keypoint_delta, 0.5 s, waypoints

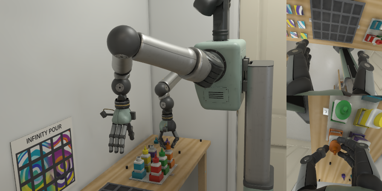R 110 629 1668, 1 100 0, -98 1 18, 30, tips 0 -23 145, 23 16 145, 0 25 147, -23 16 145. L -95 450 1244, 0 100 0, 37 0 93, 126, tips 0 76 145, 23 -74 147, 0 -74 147, -23 -74 147. Base. Camera 1575, -1 20 98, 100 4 0

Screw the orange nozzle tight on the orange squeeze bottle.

R499500502486499559514499441t500494500i500510501m500505500r500511501 L500500500499501500499500500 B500500500
